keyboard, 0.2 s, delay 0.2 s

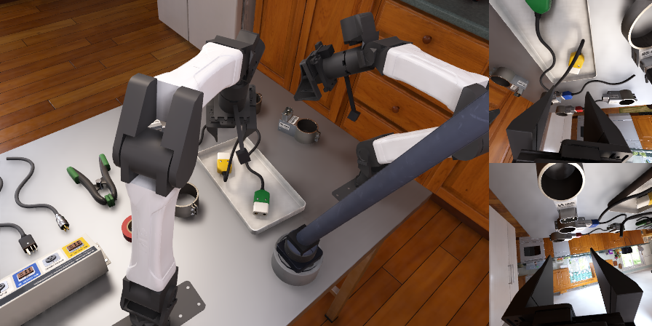R 196 595 826, -71 58 40, -48 1 -88, 68. L 12 607 648, -2 91 41, -100 0 -6, 55. Camera 1533, 5 73 68, 100 -7 0

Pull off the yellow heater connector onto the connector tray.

L> a1 r5 s4 k1
